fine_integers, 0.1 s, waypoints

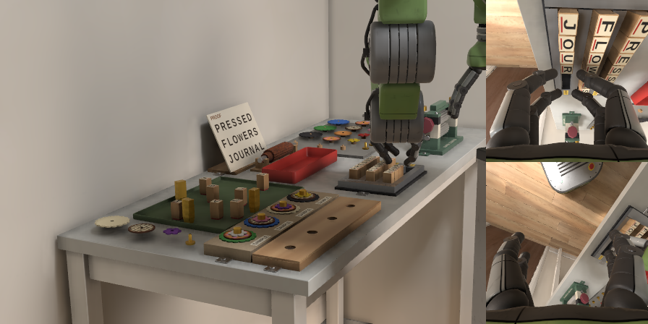R 341 -154 176, 0 0 -100, 34 94 0, 126, tips 18 -74 147, 18 74 147, -18 74 147, -18 -74 147. L 471 -16 63, 23 -25 -94, 73 68 0, 28, tips 18 22 146, 18 -22 147, -18 -16 146, -18 16 146. Base. Camera -1139 847 497, 93 -28 -24, -30 -95 -3
34105,-15421,17603,5494,30919,-6,12610,1842,-7383,14668,1842,7364,14674,-1842,7364,14673,-1842,-7364,14673,47135,-1602,6260,11247,25841,-1972,2777,1819,2158,14647,1842,-2219,14656,-1842,-1567,14586,-1842,1604,14588,0,0,0

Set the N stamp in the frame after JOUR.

34100,-15336,17636,5354,31012,-58,12610,1842,-7381,14669,1842,7362,14674,-1842,7362,14675,-1842,-7362,14675,47433,-648,8260,11201,25895,-1967,2702,1819,2269,14650,1842,-2118,14654,-1842,-2067,14686,-1842,2104,14688,37,-6,-9
